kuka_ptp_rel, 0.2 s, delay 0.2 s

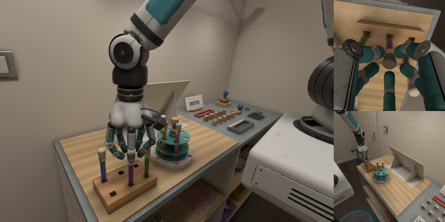R joints -37 22 119 0 39 -4, 424 272 158, -1 0 -100, 76 65 0, 33, tips 0 -24 146, 23 -7 146, 14 20 147, -14 20 147, -23 -8 147. Torso joints 779. Base. Camera 111 480 420, 64 -69 -35, -71 -70 8

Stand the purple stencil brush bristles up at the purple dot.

GRIP(32.7)
